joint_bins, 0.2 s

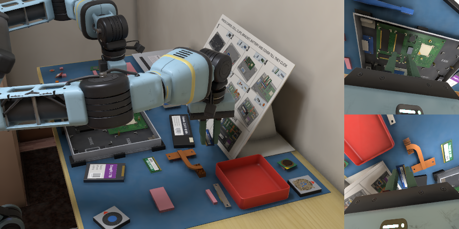R joints 131 29 -105 60 -78 85 -48, 660 -265 70, 1 0 -100, -98 21 -1, 21. L joints 127 21 -91 99 -85 91 78, 489 51 74, 0 1 -100, 0 -100 -1, 27. Torso joints 342. Base. Camera 223 -1200 734, 29 82 -50, 94 -33 1

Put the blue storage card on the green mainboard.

132 130 130 160 126 126 153 41 128 156 130 151 131 132 121 71 128 128 128 128
